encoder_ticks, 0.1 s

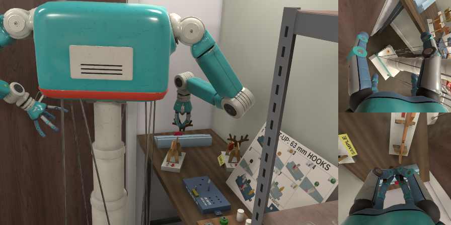R joints -7 40 -27 127 27 -94 3, 261 -301 949, 11 -2 -99, 79 61 7, 3, tips 0 -6 120, 8 0 123, 0 11 122, -11 0 122. L joints -9 65 -39 114 -91 30 -63, 254 267 944, 23 -68 -70, 25 -66 71, 126, tips 0 73 123, 73 0 123, 0 -73 123, -73 0 123. Torso joints 674. Base. Camera -1166 -149 1519, 94 -6 -34, -5 -100 4
1970,2506,1736,3498,2354,976,2079,3,0,-6,120,8,0,123,0,11,122,-11,0,122,1946,2788,1604,3348,1009,2392,1329,126,0,73,123,73,0,123,0,-73,123,-73,0,123,674,0,0,2048

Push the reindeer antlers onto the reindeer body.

1945,2486,1715,3552,2348,903,2135,0,0,19,97,-32,0,78,0,-29,81,27,0,83,1946,2788,1604,3348,1010,2392,1329,126,0,73,123,73,0,123,0,-73,123,-73,0,123,674,0,0,2048
